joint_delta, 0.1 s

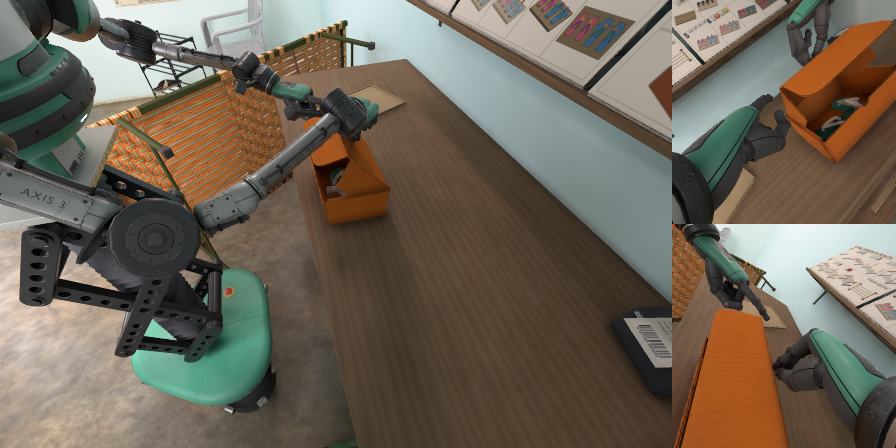R joints 48 18 -42 73 73 -52 -39, 589 22 972, 17 30 -94, 43 84 34, 0, tips 16 44 123, 24 50 126, 6 47 124, -10 41 62, -21 40 57. L joints 17 56 -35 108 43 -28 19, 511 189 921, 29 -24 -93, -85 37 -36, 0, tips 38 -83 86, 27 -143 97, 5 -41 64, -10 -38 58, -21 -37 55. Torso joints 345. Base. Camera 410 -581 1369, 13 65 -75, 97 -25 -4

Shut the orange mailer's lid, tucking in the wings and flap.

R500501500503499500502500t499504498i498496498m500499499l500500500 L425457573588344434635500t500500500i501500500m500500500r500499500l500500500 T499 B500500500
